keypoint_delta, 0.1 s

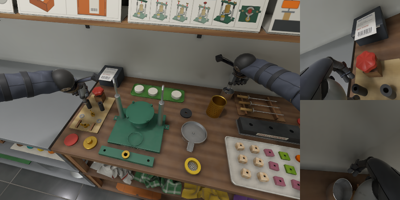R 420 497 564, 0 100 0, 67 0 74, 72, tips 15 4 125, 24 90 125, 6 90 125, -10 41 66, -22 39 60. L -309 495 478, -1 100 0, 31 1 -95, 36, tips 15 -21 124, 24 -72 125, 6 -72 125, -10 -40 67, -21 -39 60. Base. Camera 571, 0 73 69, 100 0 0

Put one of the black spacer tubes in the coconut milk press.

R500500500503500504497500497t500500500i500500500m501500500r500500500l501500500 L500518499497500509502501493t500496500i500505500m500505500r500500500l500500500 B500500500
